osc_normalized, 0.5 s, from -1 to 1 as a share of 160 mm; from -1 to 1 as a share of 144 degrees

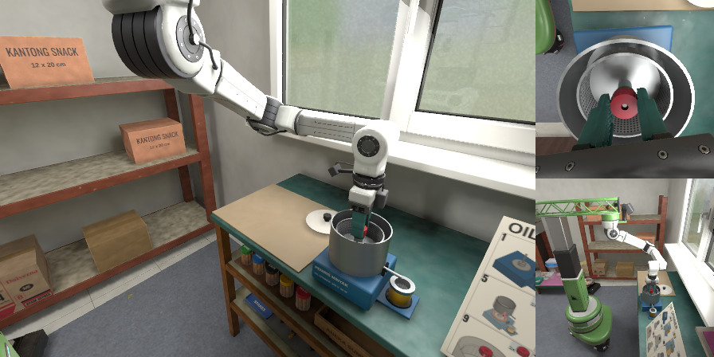R 631 -260 167, 0 0 -100, 100 10 0, 32. Base. Camera 91 -445 562, 66 61 -43, 67 -74 -2

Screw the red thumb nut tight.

[-0.002, -0.002, -0.002, 0.000, 0.000, -0.446, 0.46, 0.000, 0.000, 0.000]
